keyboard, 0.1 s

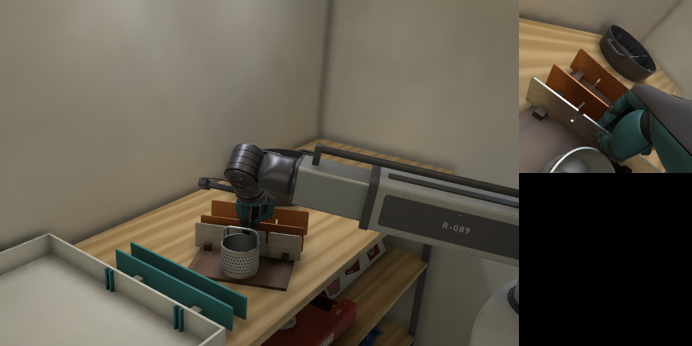R -5 551 1034, 0 100 0, 21 0 98, 0, tips 15 41 121, 23 54 121, 6 54 122, -9 30 75, -17 31 66. Base. Camera 614, 1 37 93, 100 -4 0

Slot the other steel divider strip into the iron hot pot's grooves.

> r1 ring 0 0 -1 little 0 0 -1
